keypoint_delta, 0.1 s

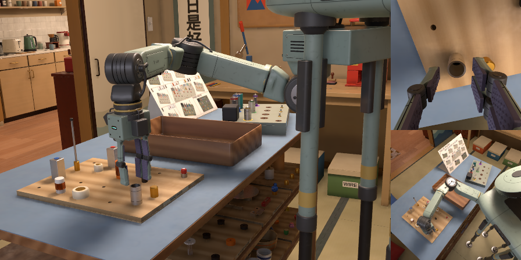R -158 352 972, 0 100 0, 69 0 72, 42. Base. Camera 439, -1 25 97, 100 4 0

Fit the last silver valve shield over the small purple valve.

R500501500500499500500499500 B500500500
